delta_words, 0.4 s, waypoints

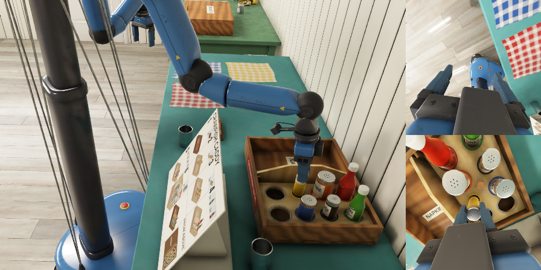R 320 662 780, 13 99 -5, -37 0 -93, 31. L -261 591 1642, 0 100 0, 79 0 -61, 94. Base. Camera 799, 2 57 82, 100 -4 0

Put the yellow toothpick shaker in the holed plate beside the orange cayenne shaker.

R down 11 close 30 L right 0 B500500500
